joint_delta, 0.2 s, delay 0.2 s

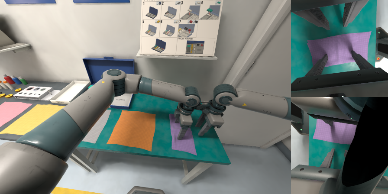R joints 86 57 -90 127 -94 87 160, 482 -269 40, 0 3 -100, 100 0 0, 43. L joints 89 -3 -97 94 88 -83 8, 488 -155 14, 0 -1 -100, -100 0 0, 100. Torso joints 595. Base. Head 6 40. Camera 140 6 549, 76 8 -65, 11 -99 0

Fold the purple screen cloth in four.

L500511499512499500501500 B500500500 E500499
